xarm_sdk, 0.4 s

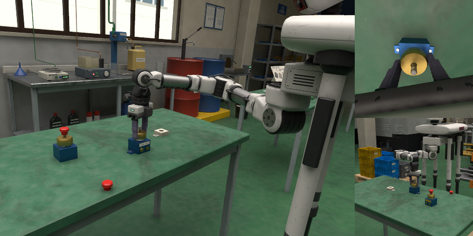R 744 126 76, 0 1 -100, 16 -99 -1, 54. Base. Camera 42 879 446, 55 -79 -28, -81 -59 8
arm.set_servo_cartesian([743.8, 126.4, 76.2, -179.6, -0.3, 9.3])
arm.set_gripper_position(414)
base.move(0.0, 0.0, 0.0)

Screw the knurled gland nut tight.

arm.set_servo_cartesian([743.8, 126.1, 76.2, -179.4, 0.2, -46.6])
arm.set_gripper_position(339)
base.move(-0.2, -0.2, 0.0)
